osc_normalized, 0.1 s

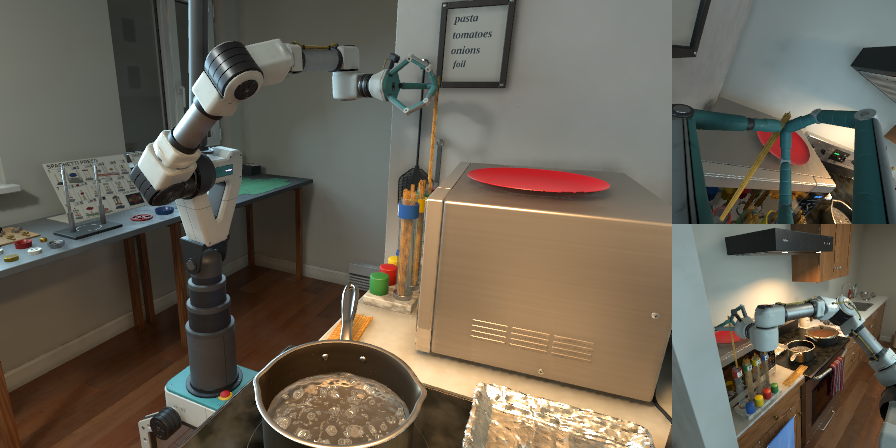R 727 55 1412, 97 -22 0, -22 -97 0, 2, tips 0 -9 163, 4 5 167, -4 5 167. Base. Camera 949 -994 1384, -41 86 -29, 90 44 2

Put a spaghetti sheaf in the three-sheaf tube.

[-0.002, 0.002, -0.040, 0.000, 0.000, 0.000, 1.00, 0.000, 0.000, 0.000, 0.000, 0.000, 0.000, 0.000, 0.000, 0.000, 0.000, 0.000, 0.000]
